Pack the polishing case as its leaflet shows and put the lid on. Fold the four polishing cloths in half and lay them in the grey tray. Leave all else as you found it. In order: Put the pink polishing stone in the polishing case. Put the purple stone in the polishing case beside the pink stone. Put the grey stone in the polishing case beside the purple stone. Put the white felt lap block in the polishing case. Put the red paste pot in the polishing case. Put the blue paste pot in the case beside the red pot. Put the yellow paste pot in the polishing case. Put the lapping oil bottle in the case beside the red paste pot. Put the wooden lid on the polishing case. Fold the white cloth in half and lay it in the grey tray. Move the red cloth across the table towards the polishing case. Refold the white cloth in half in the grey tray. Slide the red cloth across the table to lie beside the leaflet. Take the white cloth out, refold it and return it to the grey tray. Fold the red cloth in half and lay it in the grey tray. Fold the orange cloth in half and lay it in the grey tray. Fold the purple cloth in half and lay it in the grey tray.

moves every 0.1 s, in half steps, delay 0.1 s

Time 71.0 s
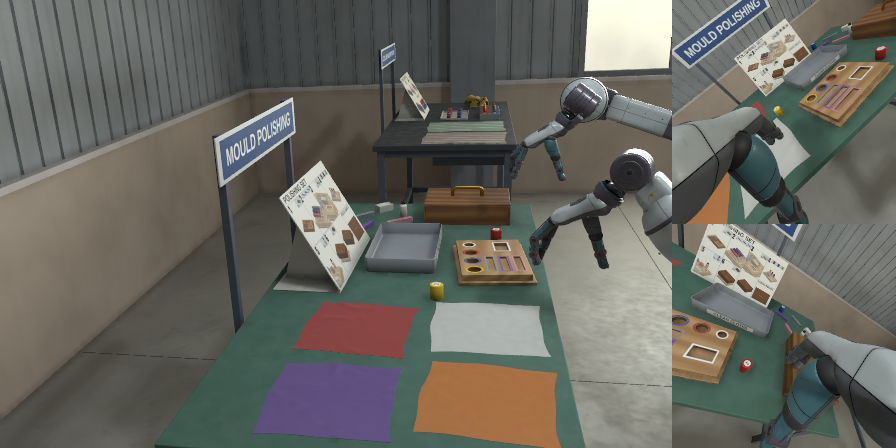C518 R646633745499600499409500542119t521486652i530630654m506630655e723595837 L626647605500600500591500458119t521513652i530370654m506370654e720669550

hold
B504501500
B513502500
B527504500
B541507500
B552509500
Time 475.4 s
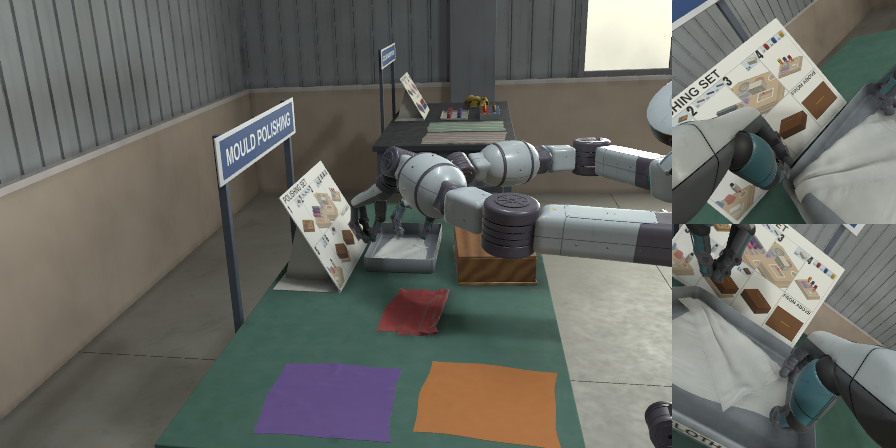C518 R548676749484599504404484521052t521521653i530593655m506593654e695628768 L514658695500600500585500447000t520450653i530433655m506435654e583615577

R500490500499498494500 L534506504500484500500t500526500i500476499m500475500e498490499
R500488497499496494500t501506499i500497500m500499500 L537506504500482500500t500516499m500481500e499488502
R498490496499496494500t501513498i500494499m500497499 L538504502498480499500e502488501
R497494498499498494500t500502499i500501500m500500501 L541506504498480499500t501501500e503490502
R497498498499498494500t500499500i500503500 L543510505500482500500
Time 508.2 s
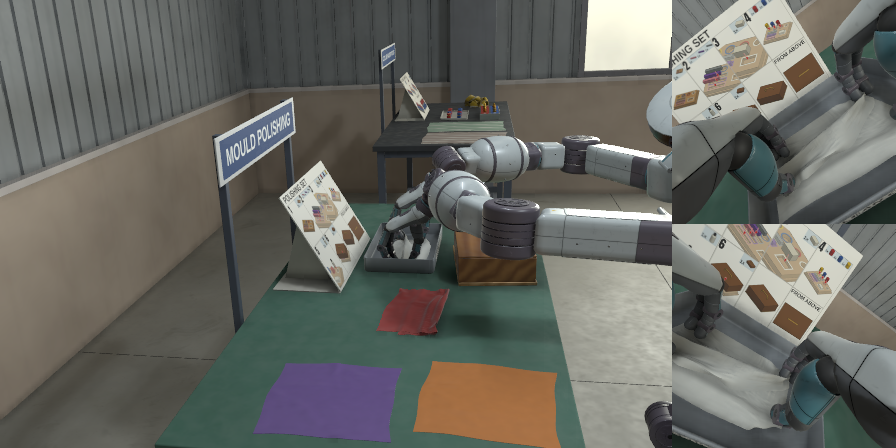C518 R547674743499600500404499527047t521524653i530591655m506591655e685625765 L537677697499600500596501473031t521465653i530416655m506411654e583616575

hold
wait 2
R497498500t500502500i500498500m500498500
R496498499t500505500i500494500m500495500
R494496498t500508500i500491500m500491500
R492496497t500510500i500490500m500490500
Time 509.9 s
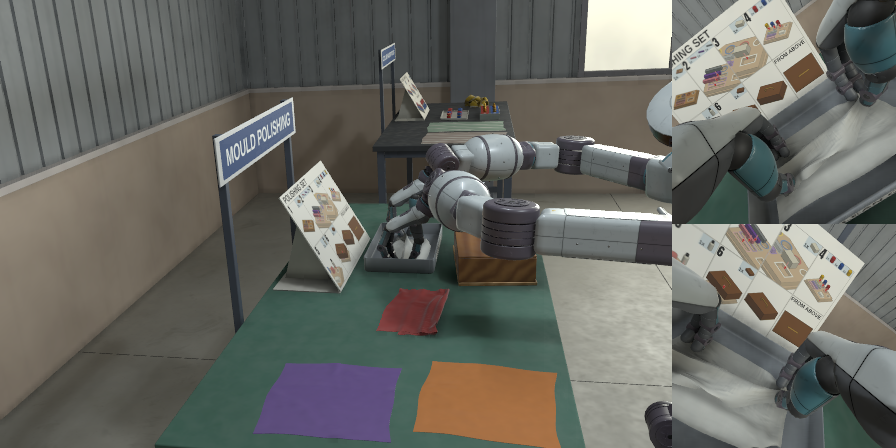C518 R542672741499600500404499527004t522546652i530570654m506573654e680625763 L537677697499600500596501473031t521465653i530416655m506411654e583616575

Rt501506498i500496498m500497499
Rt500502499i499497499
Rt501500500i499498500m500501501
Rt500498501i500499500
Rt500498501m500501501
R500502500t500498501i500501501
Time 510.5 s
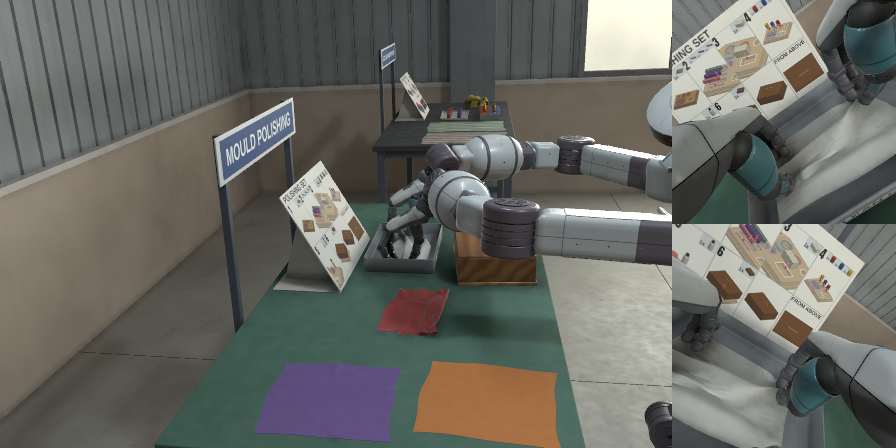C518 R542672741499600500404499527000t521549652i530568654m506570654e680625763 L537677697499600500596501473031t521465653i530416655m506411654e583616575

R500506500i500501501
R499512502
R497518500
R498518499
R500516500
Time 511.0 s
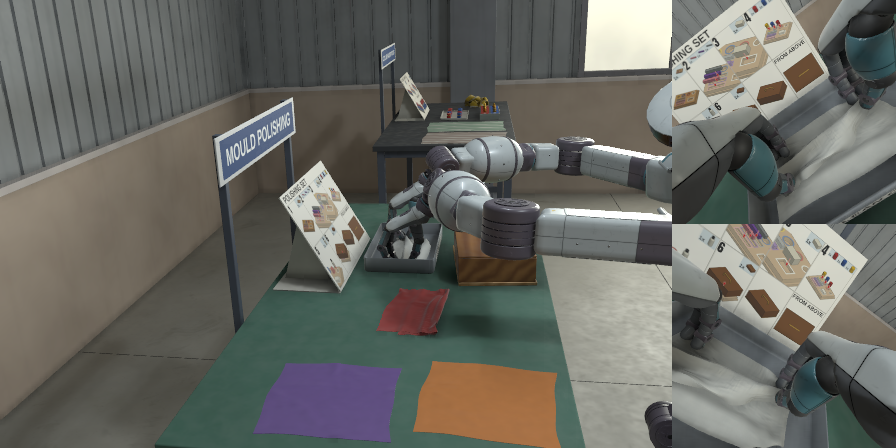C518 R542674741499600500404499527002t521547653i530569655m506570654e680625763 L537677697499600500596501473031t521465653i530416655m506411654e583616575

R500510500t500499500
hold
hold
R499502502
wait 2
R500502500
hold
R500504500
hold
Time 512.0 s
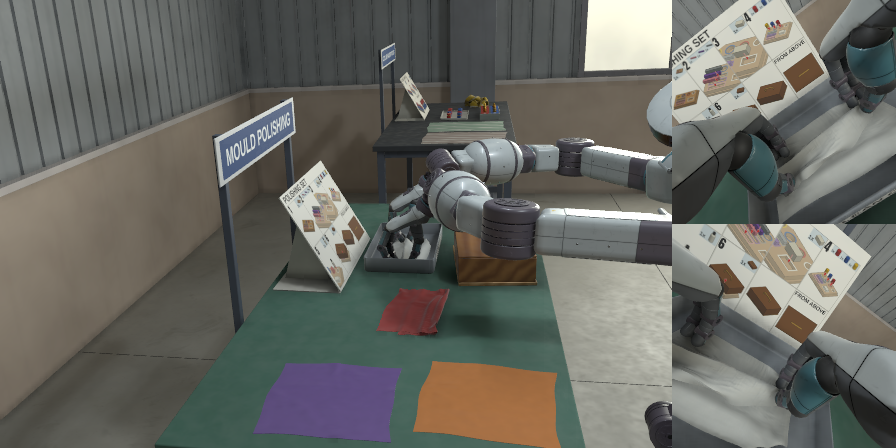C518 R542676741499600500404499527003t521546653i530568655m506570654e680626763 L537677697499600500596501473031t521465653i530416655m506411654e583616575

hold
hold
R500504500500500503500 L500502500
R500506500
R500506500500500503500
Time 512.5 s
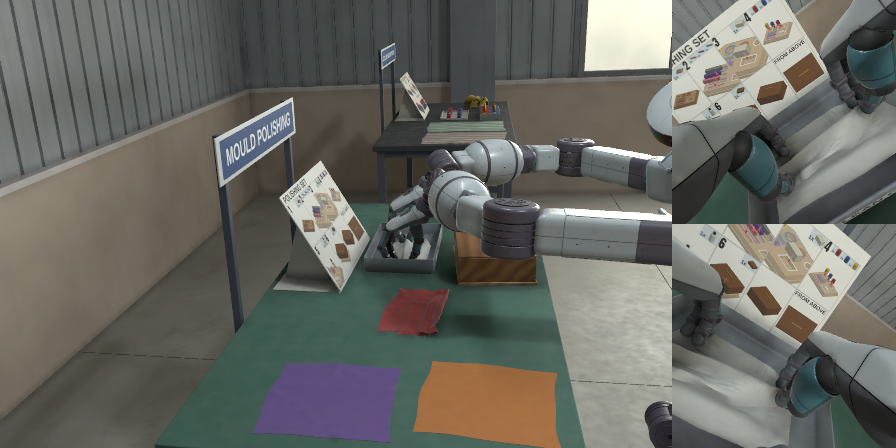C518 R542677741498600501404498527003t521546653i530568655m506570654e680626763 L537677697499600500596501473031t522465653i530416655m506411654e583616575

hold
hold
Ri500501500 Lt500502500i500499500
Rt500494501i500507501m499507501 L499502502t500505500i500496500m500498500
Rt500482501i500519501m499518501 Lt500511501i500491500m500494500
Rt500476500i500521500m500519500 Lt500515501i500489500m500492500
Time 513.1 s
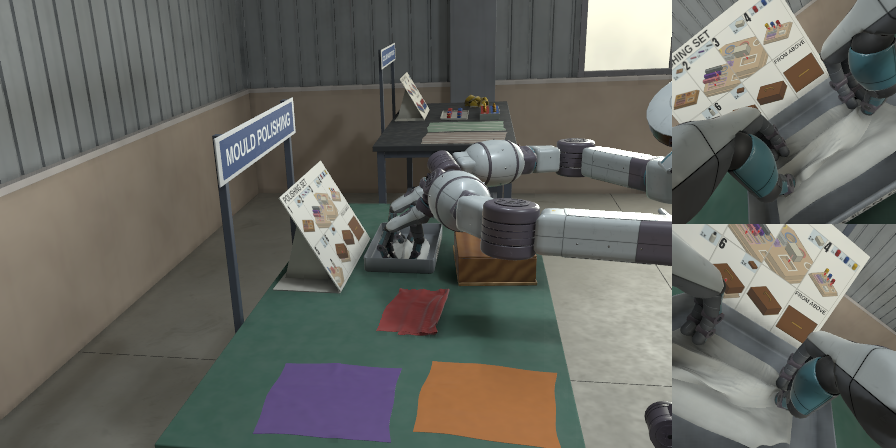C518 R542677741497600501404497527010t521543653i530573655m506573654e681627764 L537677697499600500596501473036t521467653i530413655m506410654e583616575

Rt500479499i500520499m500519500 Lt500513500i500491500
Rm501517500 Lt500511500m500496500
Rt500496500m500514500 Lt500507500
Rm500509500 Lt500506500
Lt500505500m500498501
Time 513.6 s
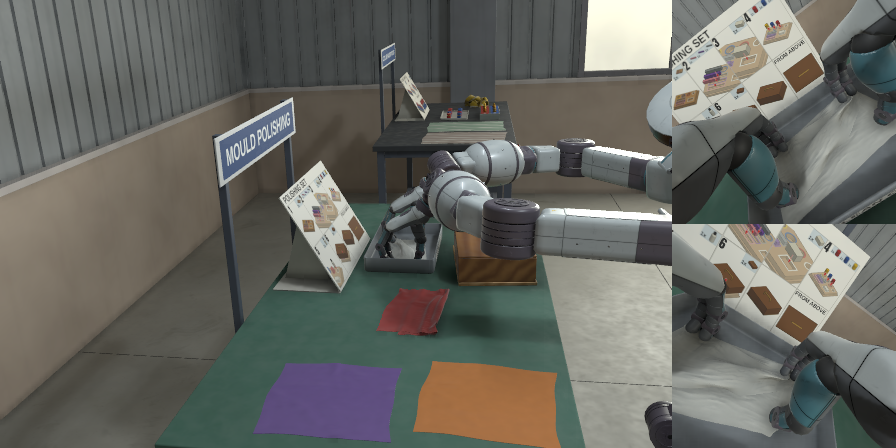C518 R542677741497600501404497527059t521519653i530596654m506601654e681627764 L537677697499600500596501473058t521482653i530403655m506403654e583616575

Rm500501500
Rt500503500i500499500m500503500
Rt501509499i500496500m500499500 Lt500502501
Rt501515498i500491499m500496500 Lt500501501
Rt501518497i500488499m500493500
Rt501511499i500492499m500494500 Lt500501500
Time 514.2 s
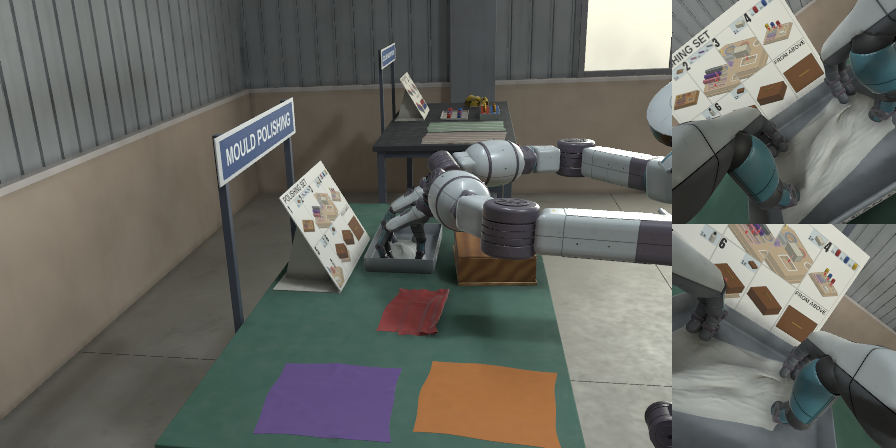C518 R542677741497600501404497527044t522531652i530590654m506600654e681627764 L537677697499600500596501473061t521483654i530403655m506402655e583616575

Rt500503500m500495500 Lt500500499
Rt499482502i500510501m500499500 Lt500497500i500502500m500501500
Ri500512501 Lt500492500i500505500m500503500
Lt501489499i500507499m500504499
Rm500501501 Lm500504499
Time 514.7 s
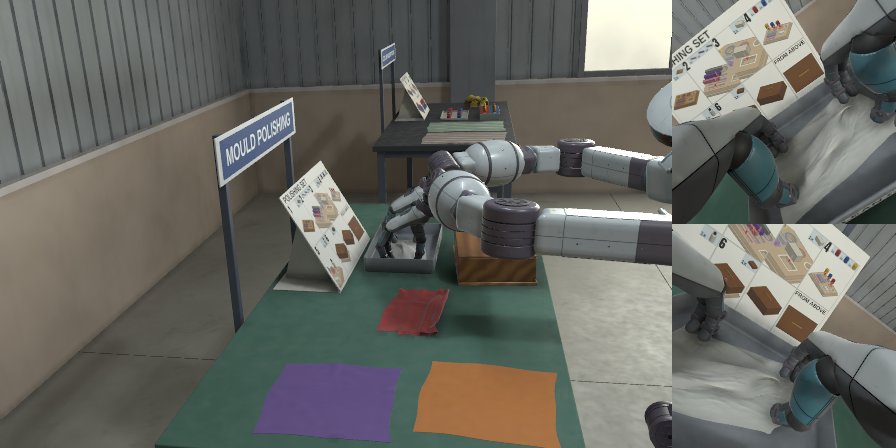C518 R542677741497600501404497527052t521523653i530595654m506595654e681627764 L537677697499600500596501473054t521479653i530406655m506404654e583616575

Lt500496500i500503500m500504500
hold
Lt500501500
Li500501500m500502500
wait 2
Rm500501500
hold
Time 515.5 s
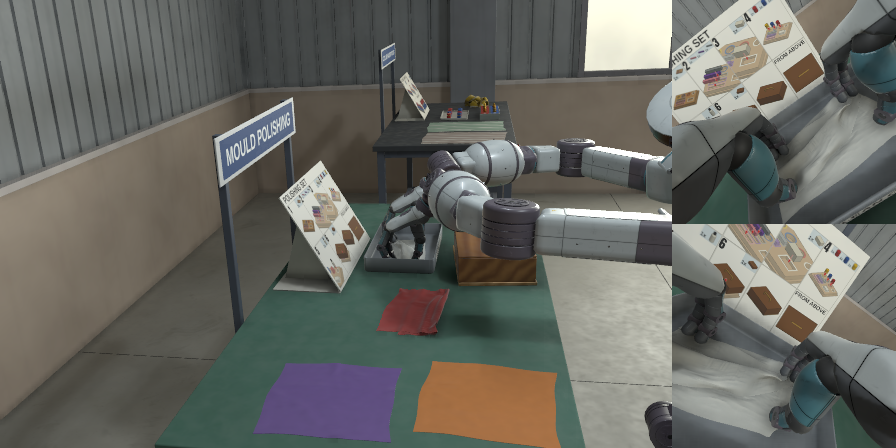C518 R542677741497600501404497527056t521520653i530596654m506596654e681627764 L537677697499600500596502473043t522474652i530411654m506410654e583616575

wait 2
R503502500
R506502499
R510502500m499501500 Lt499501500
R514502498500500497500
R518502495e508492503
R519502494498500496500 Li500499500
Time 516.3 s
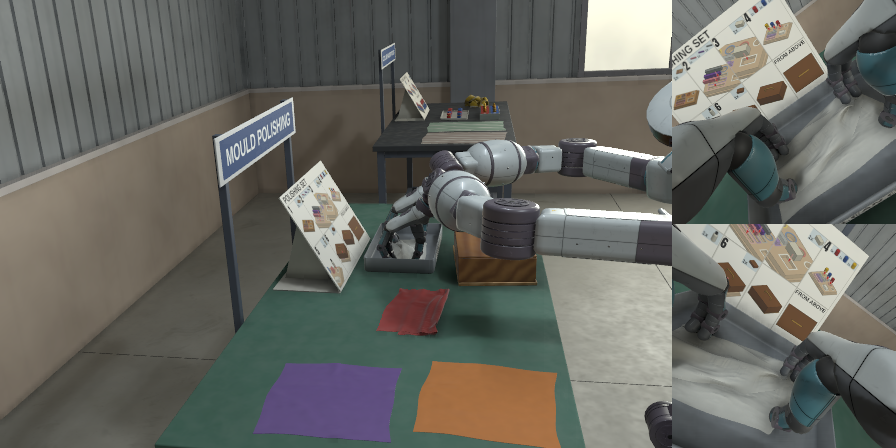C518 R545677740498600501404498527056t521520653i530596654m505597654e683627764 L537677697499600500596502473044t522474652i530411654m506410654e583616575

R518502495m500499500
R517502497498500496500m501499500
R513502499
R508502499500500497500m501499500
hold
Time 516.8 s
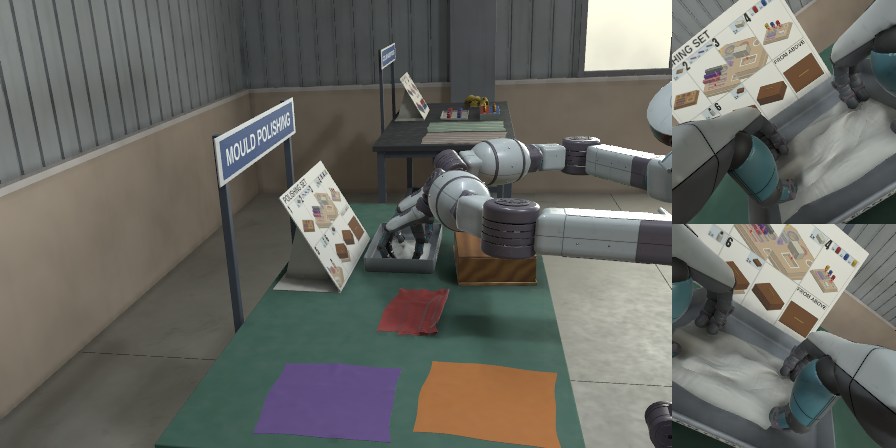C518 R549677740500600500404500527056t521520653i530596654m506597654e685626765 L537677697499600500596502473044t521474652i530410654m506410654e583616575

Rm500498500
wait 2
R499494502i500500501 L500494500
R498486503 L497484500
R495474504 L496474502500498497500
R494466505m500501500 L494468501
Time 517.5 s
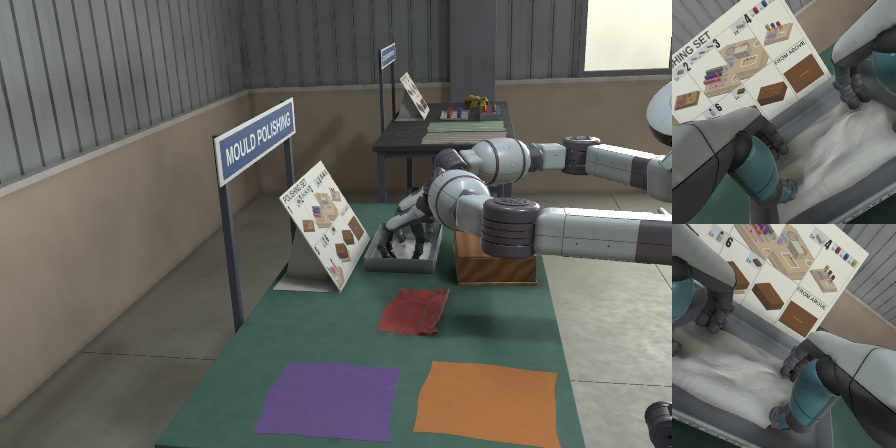C518 R549676740500600500404500527055t521520653i530597655m506595654e686626765 L537676697499600500596501472044t521475652i530410654m506410654e583616575

R491464509500498500500i500500499 L493466500t500504501i500495501m500495501
R488470514 L490468498500498500500t500507501i500493501m500492501
R484472516500496500500 L488470496500496500500i500494500
R483474517500496500500 L487472498500496500500m500497500
R484474516500494500500e488486496 L485472497500496500500e503478507
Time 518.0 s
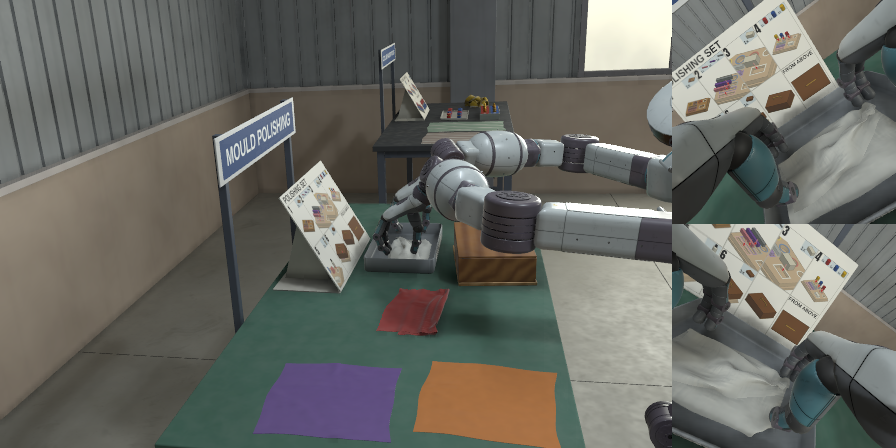C518 R546668742500600500403501526056t521520653i530596654m506596654e683624764 L535668697500600500597500475056t521480653i530404655m506403655e583613576

R484476516 L487472498500496500500
R488478511500496500500 L490478498500496500500
R493488507 L494486498
R497494505 L496496499500498500500
hold
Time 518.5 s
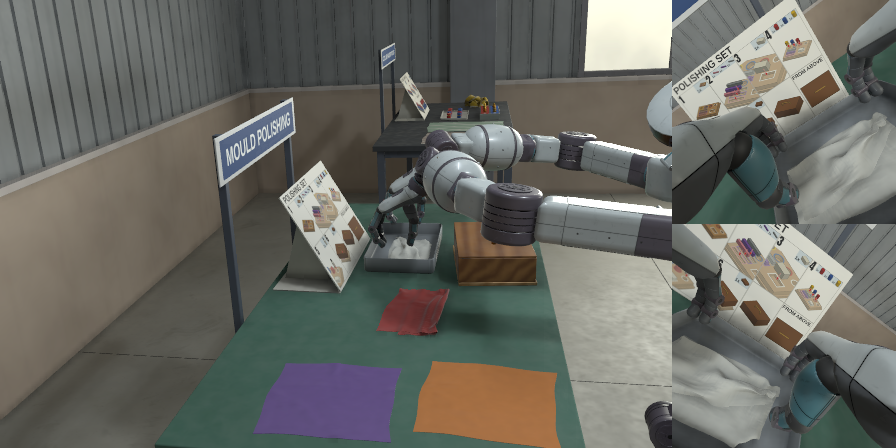C518 R543663745501600500402501522056t521520653i530597654m506596654e681621764 L532662696500600500597500478058t521481653i530403655m506403655e584609577

hold
hold
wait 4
R500498500
hold
hold
